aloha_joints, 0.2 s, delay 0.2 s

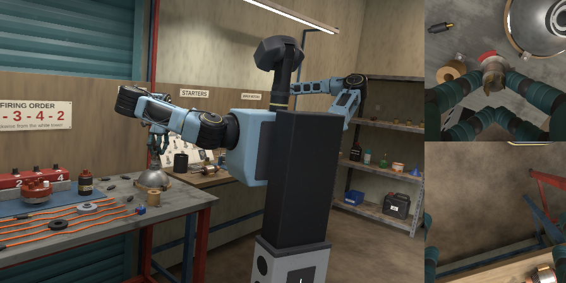R joints -14 131 28 117 -51 80 128, 394 -264 283, 0 0 -100, 0 100 0, 112, tips 19 -66 131, 19 66 131, -19 66 131, -19 -66 131. L joints 114 55 -111 97 -76 88 -6, 492 274 194, -1 0 -100, 71 -71 -1, 16, tips 19 15 130, 19 -17 131, -19 -6 127, -19 6 127. Torso joints 721. Base. Camera -813 641 507, 89 -42 -18, -41 -91 9
[1.987, 0.956, -1.934, 1.689, -1.335, 1.533, -0.100, 0.14, 0.019, 0.015, 0.130, 0.019, -0.017, 0.131, -0.019, -0.006, 0.127, -0.019, 0.006, 0.127, -0.239, 2.285, 0.482, 2.036, -0.883, 1.399, 2.240, 1.00, 0.019, -0.066, 0.131, 0.019, 0.066, 0.131, -0.019, 0.066, 0.131, -0.019, -0.066, 0.131, 0.721, 0.000, 0.000, 0.000]

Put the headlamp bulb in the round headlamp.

[1.853, 0.651, -1.845, 1.191, -1.334, 1.556, -1.043, 0.01, 0.019, 0.000, 0.124, 0.019, 0.008, 0.120, -0.019, 0.005, 0.121, -0.019, -0.005, 0.120, -0.238, 2.284, 0.481, 2.037, -0.882, 1.400, 2.240, 1.00, 0.019, -0.066, 0.131, 0.019, 0.066, 0.131, -0.019, 0.066, 0.131, -0.019, -0.066, 0.131, 0.721, 0.000, 0.000, 0.000]
